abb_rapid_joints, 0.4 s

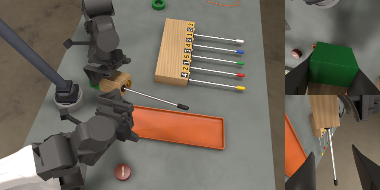R joints 24 -62 155 20 55 58, 192 -100 184, 45 84 -31, -14 41 90, 68. L joints 70 -14 120 49 86 44, 116 20 117, 8 -41 -91, 46 82 -33, 60. Camera 270 -436 781, -2 52 -85, 100 4 1
T_ROB_R: MoveAbsJ [24.2,-62.4,154.6,19.8,54.8,58.3], vmax, fine, tool0;
T_ROB_R: g_MoveTo 68.0;
T_ROB_L: MoveAbsJ [70.3,-13.5,119.8,49.2,86.3,44.4], vmax, fine, tool0;
T_ROB_L: g_MoveTo 59.8;

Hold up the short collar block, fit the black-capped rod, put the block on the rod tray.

T_ROB_R: MoveAbsJ [31.4,-53.8,157.6,7.5,62.0,64.6], vmax, fine, tool0;
T_ROB_R: g_MoveTo 41.0;
T_ROB_L: g_MoveTo 49.8;
